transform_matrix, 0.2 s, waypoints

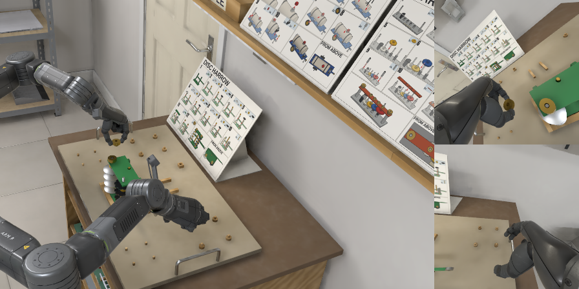R 563 -303 169, 15 39 -91, 93 -36 0, 69, tips 15 5 124, 24 89 125, 6 89 125, -10 41 66, -21 39 60. L 522 126 157, 0 0 -100, -100 -3 0, 12, tips 15 -29 124, 16 -66 125, 6 -45 63, -10 -42 56, -22 -42 51. Base. Camera 64 -1255 1157, 43 70 -56, 88 -46 9
right matrix: 0.327 0.933 0.149 0.563 0.847 -0.359 0.392 -0.303 0.420 -0.002 -0.908 0.169; gripper: 0.069; thumb: 0.015 0.005 0.124; index: 0.024 0.089 0.125; middle: 0.006 0.089 0.125; ring: -0.010 0.041 0.066; little: -0.021 0.039 0.060
left matrix: 0.031 -1.000 0.003 0.522 -1.000 -0.031 -0.003 0.126 0.003 -0.003 -1.000 0.157; gripper: 0.012; thumb: 0.015 -0.029 0.124; index: 0.016 -0.066 0.125; middle: 0.006 -0.045 0.063; ring: -0.010 -0.042 0.056; little: -0.022 -0.042 0.051
base: 0.000 0.000 0.000

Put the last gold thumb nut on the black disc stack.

right matrix: 0.312 0.939 0.141 0.563 0.852 -0.343 0.396 -0.304 0.420 -0.003 -0.907 0.162; gripper: 0.070; thumb: 0.015 0.004 0.124; middle: 0.006 0.088 0.125; little: -0.021 0.039 0.059
left matrix: 0.187 -0.982 0.002 0.515 -0.982 -0.187 -0.001 0.092 0.001 -0.002 -1.000 0.177; gripper: 0.000; thumb: 0.016 -0.038 0.121; index: 0.017 -0.058 0.123; ring: -0.010 -0.042 0.057; little: -0.021 -0.042 0.051
